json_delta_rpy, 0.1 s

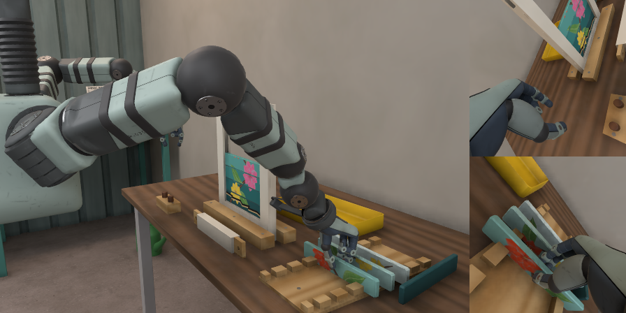R 565 -344 36, 4 -1 -100, 100 -5 4, 11, tips 12 27 105, 20 50 106, 5 51 106, -9 36 47. L 463 293 198, -1 0 -100, -87 50 1, 18, tips 13 -18 104, 13 -61 105, 5 -36 62, -8 -34 55. Base. Camera 21 -910 422, 47 86 -21, 87 -49 -3

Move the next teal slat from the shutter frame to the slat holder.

{"right": {"position": {"x": -5.5, "y": 7.7, "z": 17.4}, "grip": 0.29, "ring": {"ring_x": 0.0, "ring_y": -1.0, "ring_z": 3.0}}}
